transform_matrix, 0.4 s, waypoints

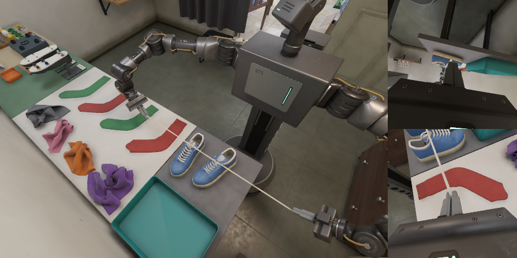R 480 -491 125, 8 70 -70, 99 -11 0, 1. L 425 346 129, 5 -82 -57, 100 6 0, 0. Base. Camera 767 147 920, -41 -39 -83, -65 76 -4
right matrix: 0.074 0.994 0.079 0.480 0.701 -0.108 0.705 -0.491 0.709 0.003 -0.705 0.125; gripper: 0.001
left matrix: -0.032 0.998 0.053 0.425 0.571 0.062 -0.819 0.346 -0.821 0.004 -0.572 0.129; gripper: 0.000
base: 0.000 0.000 0.000

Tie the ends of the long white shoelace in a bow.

right matrix: 0.075 0.994 0.079 0.480 0.701 -0.109 0.705 -0.491 0.709 0.003 -0.705 0.125; gripper: 0.000
left matrix: -0.032 0.998 0.052 0.425 0.572 0.061 -0.818 0.355 -0.819 0.004 -0.573 0.130
